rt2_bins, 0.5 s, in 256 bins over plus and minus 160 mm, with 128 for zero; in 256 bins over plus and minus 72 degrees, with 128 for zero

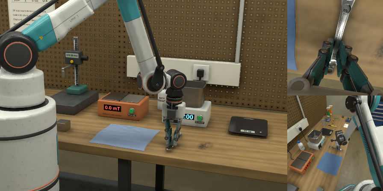R 604 -77 25, 0 0 -100, 70 -71 0, 15. Camera -181 -1283 617, 46 85 -27, 88 -47 2

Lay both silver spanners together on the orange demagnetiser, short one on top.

0 119 163 182 128 127 105 238
